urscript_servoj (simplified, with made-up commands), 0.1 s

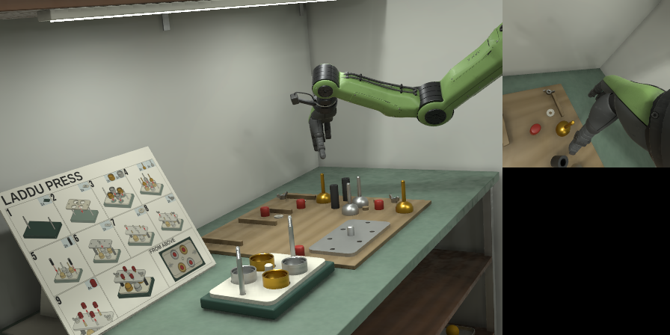R joints 30 43 80 -111 80, 478 -561 153, 0 0 -100, -21 -98 0, 71, tips 15 -12 123, 16 104 124, 6 43 75, -10 40 66. Torso joints 779. Base. Camera 1115 1205 521, -24 -95 -21, -96 26 -10
servoj([0.5240, 0.7518, 1.3921, -1.9291, 1.3898])
rq_move(66)
set_thumb([0.015, -0.012, 0.123])
set_index([0.016, 0.104, 0.124])
set_middle([0.006, 0.043, 0.075])
set_ring([-0.010, 0.040, 0.066])
set_torso([0.779])
set_base([0.000, 0.000, 0.0000])

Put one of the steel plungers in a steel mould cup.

servoj([0.5253, 0.7512, 1.3993, -1.9380, 1.3892])
rq_move(78)
set_thumb([0.015, -0.006, 0.124])
set_index([0.016, 0.101, 0.125])
set_middle([0.006, 0.043, 0.074])
set_ring([-0.010, 0.041, 0.066])
